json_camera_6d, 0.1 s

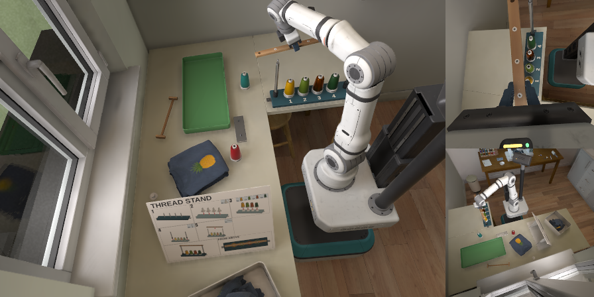R 289 -412 1136, 44 23 87, 24 90 -37, 23. Base. Camera 1907, -11 -51 -85
{"arm": {"position": [0.289, -0.412, 1.136], "rotation": [0.866, -0.372, -0.335, 0.244, 0.898, -0.365], "gripper": 0.023}, "base": [0.000, 0.000, 0.000]}

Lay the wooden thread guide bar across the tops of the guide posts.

{"arm": {"position": [0.341, -0.412, 1.142], "rotation": [0.871, -0.307, -0.383, 0.162, 0.916, -0.367], "gripper": 0.013}, "base": [0.000, 0.000, 0.000]}
